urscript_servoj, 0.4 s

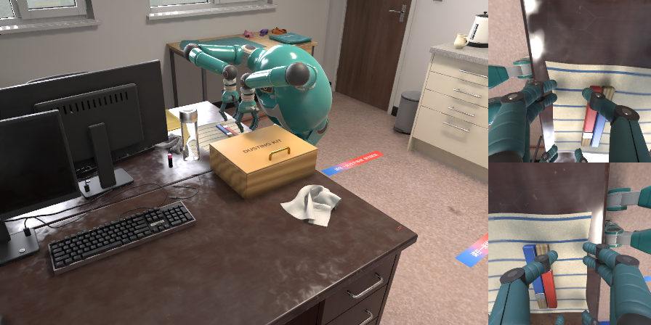R joints 125 45 -82 123 95 -82 -72, 364 -9 39, 0 0 -100, -100 4 0, 38, tips 0 -27 145, 12 28 146, -12 28 146. L joints 136 74 -101 137 -83 70 86, 371 152 42, 1 0 -100, 100 -5 1, 38, tips 0 28 146, 12 -27 147, -12 -27 147. Torso joints 324. Base. Camera 1302 1485 810, -49 -71 -51, -83 56 1
servoj([2.1737, 0.7858, -1.4317, 2.1550, 1.6540, -1.4302, -1.2633]) # right
rq_move(179) # right
set_thumb([0.000, -0.027, 0.145]) # right
set_index([0.012, 0.028, 0.146]) # right
set_middle([-0.012, 0.028, 0.146]) # right
servoj([2.3680, 1.2882, -1.7675, 2.3965, -1.4478, 1.2210, 1.4931]) # left
rq_move(178) # left
set_thumb([0.000, 0.028, 0.146]) # left
set_index([0.012, -0.027, 0.147]) # left
set_middle([-0.012, -0.027, 0.147]) # left
set_torso([0.324])
set_base([0.000, 0.000, 0.0000])

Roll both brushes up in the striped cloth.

servoj([2.1613, 0.7940, -1.4387, 2.1863, 1.6384, -1.4244, -1.2422]) # right
set_thumb([0.000, -0.028, 0.145]) # right
set_index([0.012, 0.027, 0.146]) # right
set_middle([-0.012, 0.027, 0.146]) # right
servoj([2.3528, 1.2623, -1.7693, 2.3927, -1.4697, 1.2097, 1.5164]) # left
